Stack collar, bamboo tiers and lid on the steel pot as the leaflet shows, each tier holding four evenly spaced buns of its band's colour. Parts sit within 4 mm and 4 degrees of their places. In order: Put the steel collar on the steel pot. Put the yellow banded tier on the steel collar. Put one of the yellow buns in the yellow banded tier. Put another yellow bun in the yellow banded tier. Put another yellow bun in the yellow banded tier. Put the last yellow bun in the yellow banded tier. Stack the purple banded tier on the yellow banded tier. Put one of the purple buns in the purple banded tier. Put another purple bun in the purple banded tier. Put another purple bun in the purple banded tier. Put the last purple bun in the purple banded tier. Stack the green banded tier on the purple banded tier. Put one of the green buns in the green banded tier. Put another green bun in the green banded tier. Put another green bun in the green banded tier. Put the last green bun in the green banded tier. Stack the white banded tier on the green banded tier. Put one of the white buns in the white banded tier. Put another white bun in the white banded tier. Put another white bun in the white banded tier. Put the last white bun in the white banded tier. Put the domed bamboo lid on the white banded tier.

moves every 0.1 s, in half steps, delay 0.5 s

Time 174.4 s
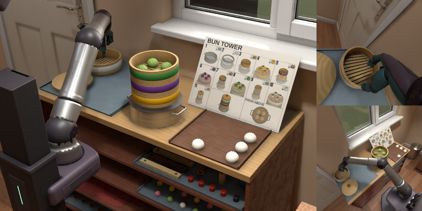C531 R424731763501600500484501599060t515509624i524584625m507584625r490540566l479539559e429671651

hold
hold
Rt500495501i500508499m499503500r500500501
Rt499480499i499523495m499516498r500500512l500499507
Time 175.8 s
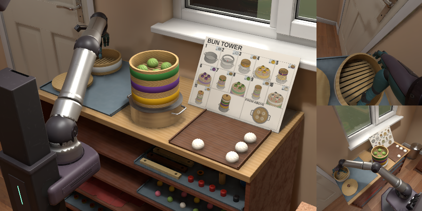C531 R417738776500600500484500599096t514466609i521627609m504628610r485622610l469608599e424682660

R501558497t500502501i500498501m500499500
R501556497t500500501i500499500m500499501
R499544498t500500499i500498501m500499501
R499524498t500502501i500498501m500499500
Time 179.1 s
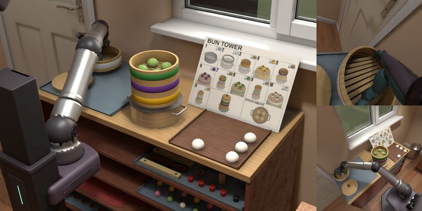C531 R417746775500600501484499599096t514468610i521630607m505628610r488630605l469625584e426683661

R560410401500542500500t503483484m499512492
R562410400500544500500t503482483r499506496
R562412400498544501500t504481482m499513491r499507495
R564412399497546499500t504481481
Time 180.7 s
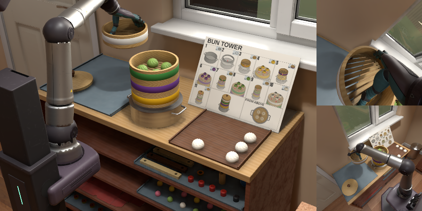C531 R455690717500600501569500573096t514468609i521630607m504628610r488629605l469625584e412643609

R576504375500542500500m498518486r498511492
R574504376499538498500t506476475r498511491
R564504391499534498500m498518486
R552504410498528501500
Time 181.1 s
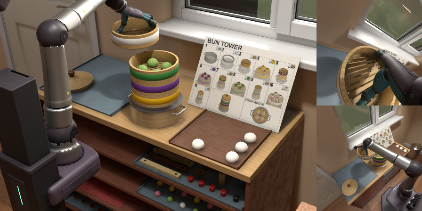C531 R469682695500600501587500549096t515468610i521630607m504628610r488629605l469625584e409642600

R533502442498518501500m498518485
Rm498519485r498512490
hold
Rm498519485
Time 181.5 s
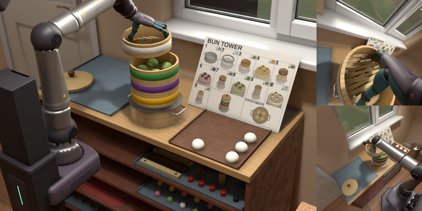C531 R482683674500600501596500526096t515468610i521630607m504629610r488630605l469625584e406641592

Rt506475474
Rr497512490
R499506498499500498500t507475474m498519485
R497522499496502498500t507475473
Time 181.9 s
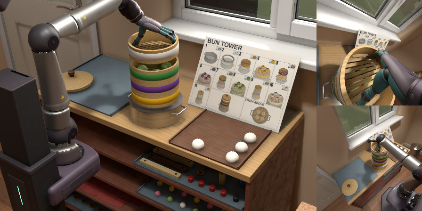C531 R488684665499600500599500516096t515469610i521630607m504629609r488630605l469625584e405641589

R496534498495502499500
R497540499r497512490
R499536498
R499528498m498519484
R499516498t507475472m498520484
hold
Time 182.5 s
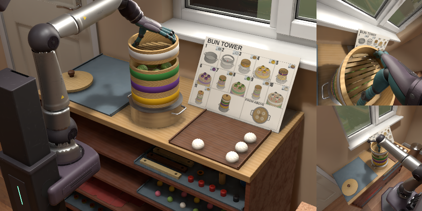C531 R488685665500600500599500516096t515469611i521630607m504629609r488630605l469625584e405641589

hold
Rr497513489
R501500497t508475472
hold
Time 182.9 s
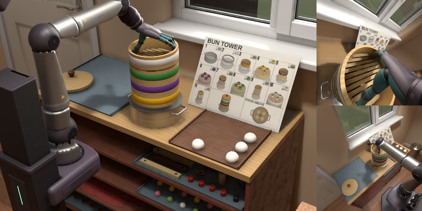C531 R487691665500600497599500515096t515469611i521630607m504630609r488630605l469625584e405641590

hold
hold
R499500498r496513489
R499502498t509475472
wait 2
Rt509475472
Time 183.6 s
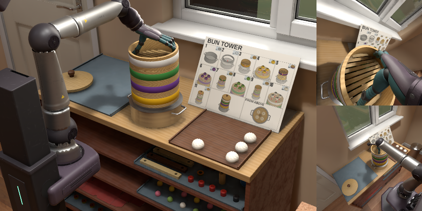C531 R487692665500600497599501515096t515469610i521630607m504630609r488630605l469625584e405641590

Rt500495496i500499501m500501499r500501500
Rt501499500i501494506m500498502r500495503l500499501
Rt498506506i502488511m501492507r500464510l501486513
Rt499513510i502481514m502486512r500422492l506443520
Rt499517511i502482511m502484512r502420463l509420494
Rt502513508i501487507m501484510r503450453l508434463
Rt503507504l505470458
Rt501503501m500495502l501495480
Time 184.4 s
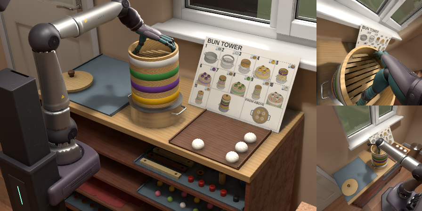C531 R487693665500600497599500515096t515469610i522627610m504628610r488627607l469624585e405641590

Rl501500496
R501494497t499513502i500489502m500489500r500500498l500500497
R501486497t500514502i500488501m500488500
R509468492t500514501i500487500m500488500l500500497
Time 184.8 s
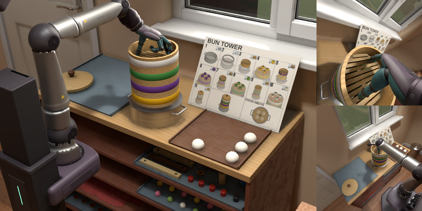C531 R487693665500600498599500515096t514485622i524608623m506612623r489542578l477544584e405641590

R527448482500498500500i500490499m500488500
R550434467498496501500i500496500m500490500
R575428450498492501500i500494500m500495500
R595438436497490499500t500501498m500497500
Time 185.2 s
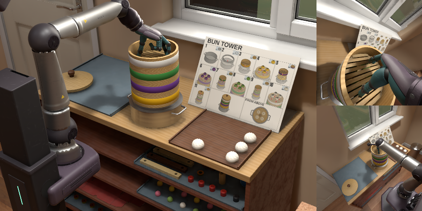C531 R487692665500600497599500516092t515493624i524599626m506601625r490540566l479539562e405641590

R609460425499490498500t500499500i500497500m500497500
R615490422499490498500t500512500i500492500m500491499r500500499l501500498
R615520422499488498500t500502500i500498500m500499500r500500501l501500500
R609546425499488498500t500513499i500494500m500495499r500500499l500500499
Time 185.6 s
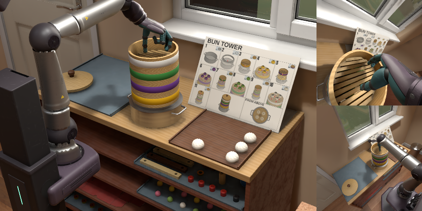C531 R492684662500600497599500517067t515505626i524588625m506586625r490540566l478539560e406641590

R602566429499488498500t500498499i500504500m500504500r500500501l500500501
R597580432499488498500t500498500
R591590438499488498500
R590596439499490498500
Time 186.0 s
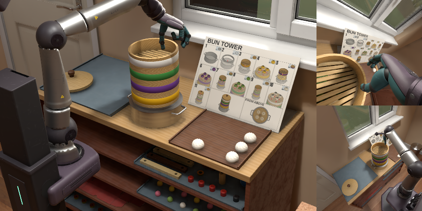C531 R511678650500600496597501523056t515510625i524581625m506580625r490540565l479539559e410641595

R586598441499490498500
R586598441499490498500
R585598444498490497500
R585598444498490497500
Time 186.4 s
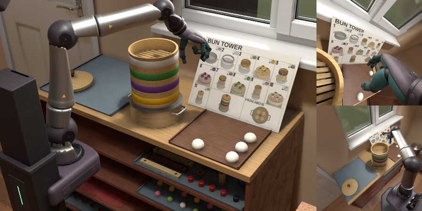C531 R528689639501600495595501530058t515510624i524584625m506583625r490540566l478539560e418642600

R583600443499490498500
R583600443499488498500
R584600442499490498500
R584600442499490498500
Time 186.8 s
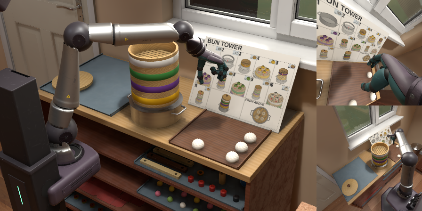C531 R544706629502600494593501536060t515509625i524584625m506584625r490540566l478539560e430646603

R585598444499490498500
R578592448499492498500
R566580455499492498500
R550560467
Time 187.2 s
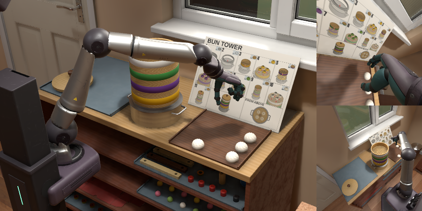C531 R558723620503600493591500542060t515509625i524584625m506584625r490540566l478539560e445652602

R527532480
hold
hold
R496498500499500498500
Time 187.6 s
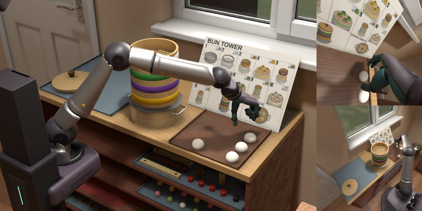C531 R573740610503600493588501547060t515509625i524584625m506584625r490540566l478539560e461662598

hold
R498498501
R498500501t500504500i500495500m500496500
R497524502t500505500
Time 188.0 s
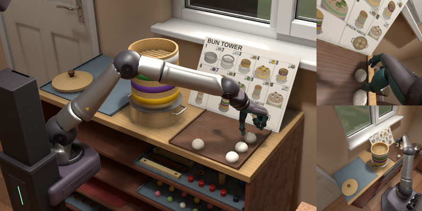C531 R578746607504600493587500549060t515509625i524584625m506584625r490540566l478539560e469669595

R494550501t500505500i500495500m500495500
R493558500t500504500i500495500m500496500
R495546499t500504500i500495500m500495500
R497524499t500504500i500495500m500496500
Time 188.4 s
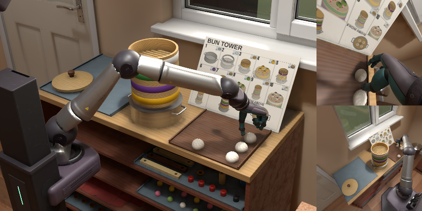C531 R578746607504600492587500549060t515509625i524584625m506584625r490540566l478539560e468668595

Rt500504500i500495500m501496500
Rt500504500i500495500m501496500
Rt500499500i500501500m500496501
Ri500501500m500499501
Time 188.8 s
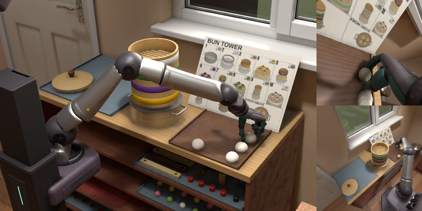C531 R577754607504600492587500549048t515515625i524577625m506578625r490540566l478539560e470670595

Rt500506499i500497499m500499499r500500499l500500499
Rr500500497l501500497
Rt500508499i500496500m500498499
R497484499r500500497
R496466500502498499500m500497500r500500497l500500498
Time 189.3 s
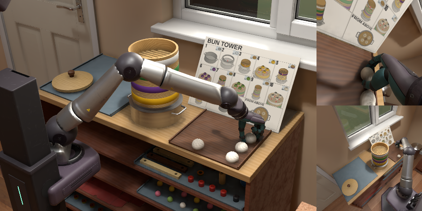C531 R577756607504600492587500548041t515517625i524573626m507573625r490540566l478539560e471671594

R481440511501492497500t501505499i499496499l500500498
R464420525500484500500r500501498l500501498
R445404541500476500500
R433396552500470500500
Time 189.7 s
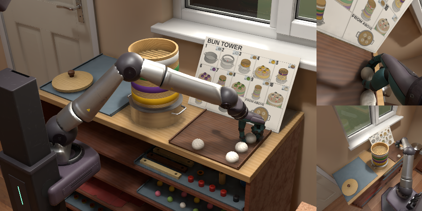C531 R577756607504600492587500549040t515518624i524573625m507573625r490540563l479539557e471671594

R425392557500466500500r500501499l500501499
R421392559500462500500
R421392559500460500500
R421394559500458500500t500506500r500501499
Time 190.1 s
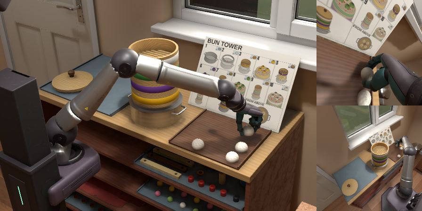C531 R575748609505600492585499552039t515518624i524572625m507572625r490540561l479540555e467667594

R419394560500458500500
R419396560501456502500
R419396560501456502500
R419396560501456502500
